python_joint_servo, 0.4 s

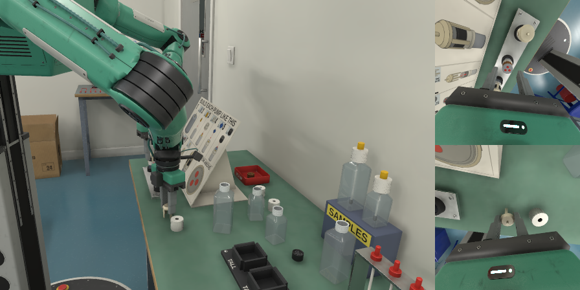R joints 62 23 -117 104 -127 64 -121, 384 -68 811, 0 -1 -100, 60 -80 0, 30. L joints 67 41 -121 126 45 -66 41, 316 166 882, 0 -1 -100, -86 -52 1, 43. Torso joints 817. Base. Camera 480 -916 1280, 4 95 -31, 100 -4 3
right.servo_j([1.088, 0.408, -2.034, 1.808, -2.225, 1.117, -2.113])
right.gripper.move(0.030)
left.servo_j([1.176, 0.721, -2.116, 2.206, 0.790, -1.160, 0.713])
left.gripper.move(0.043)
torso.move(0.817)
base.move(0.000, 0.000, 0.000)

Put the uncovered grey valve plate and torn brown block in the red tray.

right.servo_j([1.087, 0.408, -2.035, 1.807, -2.227, 1.117, -2.112])
right.gripper.move(0.020)
left.servo_j([1.129, 0.706, -2.123, 2.148, 0.752, -1.128, 0.708])
